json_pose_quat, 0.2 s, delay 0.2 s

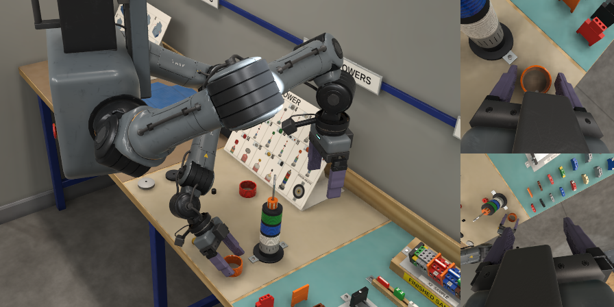R 446 -295 428, 0 0 -100, 0 -100 0, 94. L 313 -101 33, 55 -40 -73, -59 -81 0, 72. Base. Camera -47 -1212 1160, 24 80 -55, 96 -27 3
{"right": {"position": [0.446, -0.295, 0.428], "rotation": [0.000, 1.000, 0.000, 0.000], "gripper": 0.094}, "left": {"position": [0.313, -0.101, 0.033], "rotation": [0.111, 0.885, -0.288, 0.347], "gripper": 0.072}, "base": [0.000, 0.000, 0.000]}

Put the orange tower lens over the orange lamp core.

{"left": {"position": [0.313, -0.101, 0.028], "gripper": 0.050}}
